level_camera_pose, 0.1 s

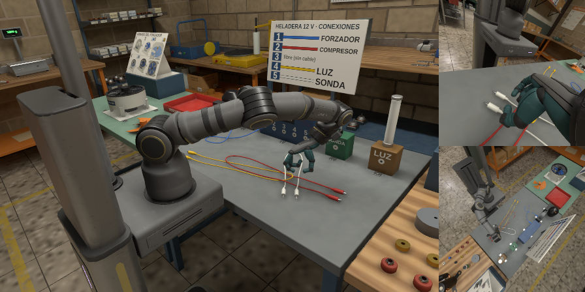R 202 509 765, -10 92 -37, -97 0 26, 12, tips 14 22 90, 14 56 91, 6 36 62. Base. Camera 573, -4 46 89, 100 9 0
R551627441490592463403500526012t500500500i500500500m500500500 B500500500

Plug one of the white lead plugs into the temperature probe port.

R550633442490592462403500525012
